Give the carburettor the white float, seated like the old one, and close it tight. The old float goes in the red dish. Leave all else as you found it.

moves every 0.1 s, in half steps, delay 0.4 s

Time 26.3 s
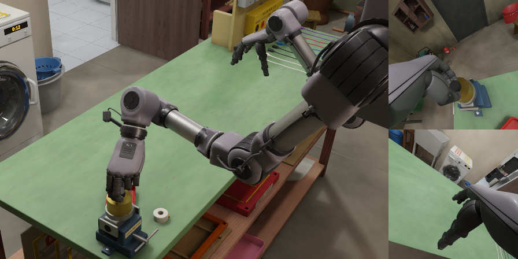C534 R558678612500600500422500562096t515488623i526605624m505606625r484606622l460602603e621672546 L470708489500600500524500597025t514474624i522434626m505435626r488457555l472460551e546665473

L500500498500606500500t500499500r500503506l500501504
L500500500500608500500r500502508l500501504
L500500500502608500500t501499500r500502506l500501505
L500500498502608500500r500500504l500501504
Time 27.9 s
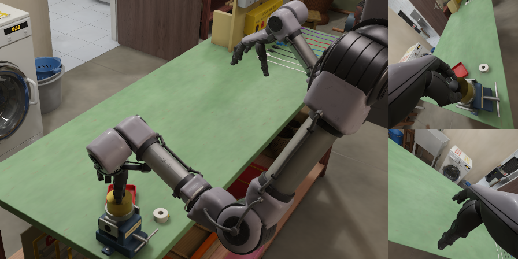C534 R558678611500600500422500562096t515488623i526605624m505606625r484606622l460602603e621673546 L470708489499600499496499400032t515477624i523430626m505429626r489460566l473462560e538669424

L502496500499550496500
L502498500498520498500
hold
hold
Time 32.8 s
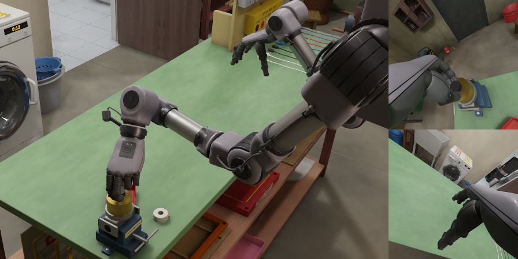C534 R558678612500600500422500562096t515488623i526605624m505606625r484606622l460602603e621673546 L470707489500600500522500597024t515474625i522434626m505436625r488457556l472460551e546665473

L500502498500608500500m500499500r500501505l500502505
L500500498502608500500r500501505l500501504
L500500498502610500500r500501504
L500500500502608500500r500501503
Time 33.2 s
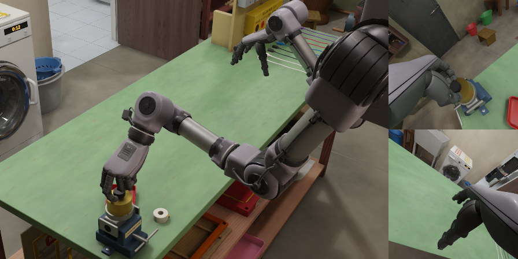C534 R558678612500600500422500562096t515488623i526605624m505606625r484606622l460602603e621672546 L470707489501600500570500571033t515478625i523429626m505429625r488458559l473461554e555671467

L500502500502608500500l500500501
L500500500502608500500
L500500500502608498500
L500500500500612498500
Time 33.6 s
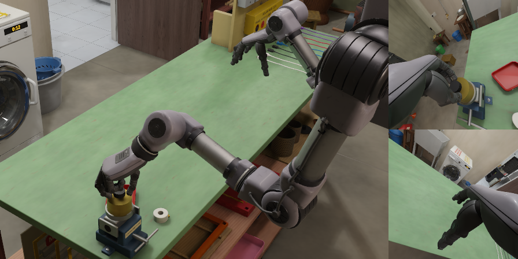C534 R558678612500600500422500562096t515488623i526605624m505606625r484606622l460602603e621672546 L470707489500600499600500499032t515477625i523429626m505429625r489459565l473462559e563677452

L500500500500610498500
L500500500503610496500
L498500500503608496500
L498500500501612496500
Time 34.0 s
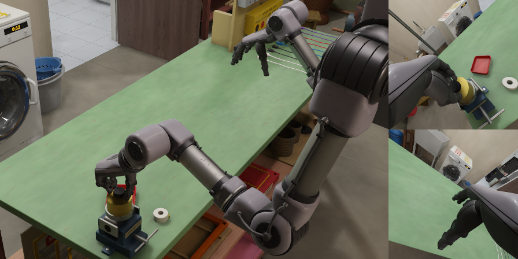C534 R558678611500600500422500562096t515488623i526605624m505606625r484606622l460602603e621672546 L470707489499600499569500428032t515477625i523429626m505429625r489460566l473462559e555676432

L500498500501610496500
L502498500501608496500
L500498500500598498500
L500498500498582498500
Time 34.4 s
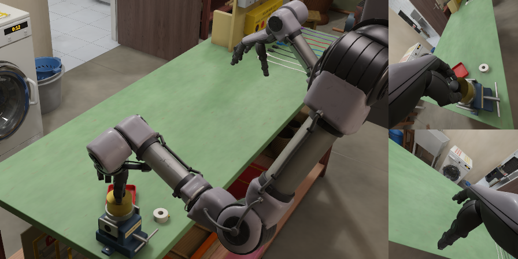C534 R558678611500600500422500562096t515488623i526605624m505606625r484606622l460602603e621673546 L470708489498600499496499400032t515477625i523429626m505429625r489460566l473462559e538669424

L502498500498550498500
L502498500498518498500
hold
L502500500498500498500
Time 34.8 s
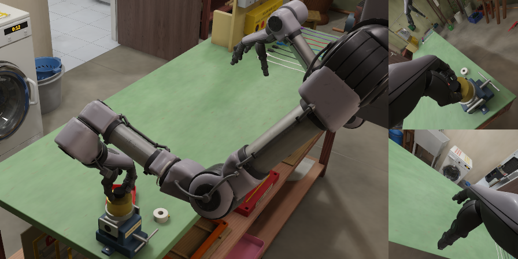C534 R558678612500600500422500562096t515488623i526605624m505606625r484606622l460602603e621673546 L469707489498600501429499429032t515477625i523429626m505429625r489460566l473462559e524662439

hold
Lt500498500i500503500m500502500
Lt500495500i499506500m500505500
Lt500495500i499507500m500505500
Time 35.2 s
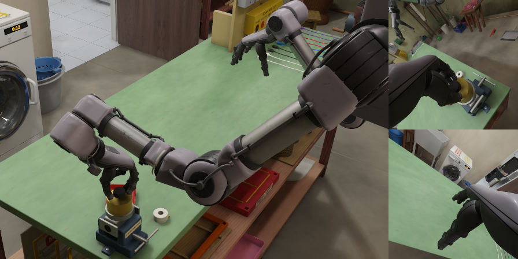C534 R558678611500600500422500562096t515488623i526605624m505606625r484606622l460602603e621673546 L470707489499600500420500441032t515477625i523429626m505430625r489460566l473462559e521659446

L498500500500496500500t500495500i499507500m500505500
L500500500500494500500t500501500m500505500
L500500500500488500500i500502499m500502500
L500500500500478500500t500491498i499506498m500503499r500500499l500500499
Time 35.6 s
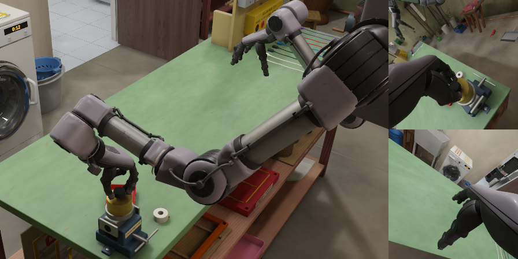C534 R558678612500600500422500562096t515488623i526605624m505606625r484606622l460602603e621673546 L470707489500600500420500441026t515475625i522433626m505433625r489460566l473462559e521659446

L498500498500454502500t501481495i499509497m500505497r500500497l500500497
L498500498500430502500t502476493i499512496m500508496
L498500500500410500500t502479493r500500497
L498500500502396500500t503480494i499513496m500509496r500500497l500500498
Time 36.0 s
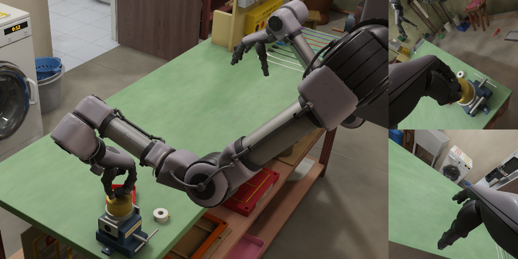C534 R558678612500600500422500562096t515488623i526605624m505606625r484606622l460602603e621673546 L470707489500600500424500435024t515475625i522436626m505436626r489460566l473462559e522659445

L498500500502392500500l500500498
L500500500502394502500r500500497l500500498
L500500500500392502500t503480494r500499497l500499498
L500500500500392502500
